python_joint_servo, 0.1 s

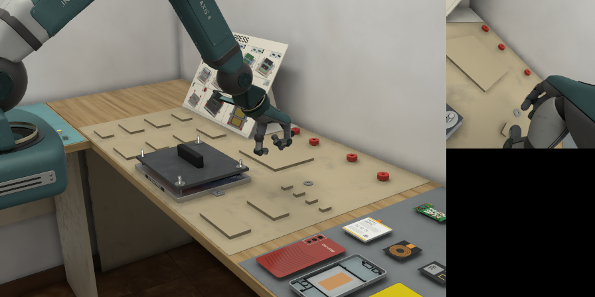R joints -1 45 106 -8 0, 648 30 88, 1 0 -100, 100 2 1, 18, tips 17 24 107, 17 70 108, 6 43 74. Torso joints 689. Base. Camera -68 -924 568, 48 80 -36, 85 -53 -3
arm.servo_j([-0.025, 0.779, 1.845, -0.137, 0.002])
arm.gripper.move(0.018)
arm.move_thumb(0.017, 0.024, 0.107)
arm.move_index(0.017, 0.070, 0.108)
arm.move_middle(0.006, 0.043, 0.074)
torso.move(0.689)
base.move(0.000, 0.000, 0.000)

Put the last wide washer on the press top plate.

arm.servo_j([0.007, 0.875, 1.658, -0.054, -0.004])
